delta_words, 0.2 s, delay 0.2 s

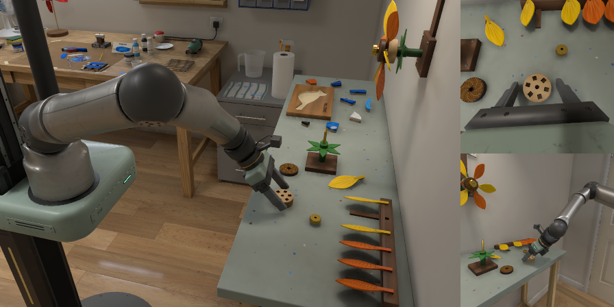R 133 635 812, 62 77 -12, -19 0 -98, 78. Camera 658, 0 53 85, 100 1 0

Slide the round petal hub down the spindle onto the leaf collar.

R up 2 tipaway 0 close 31
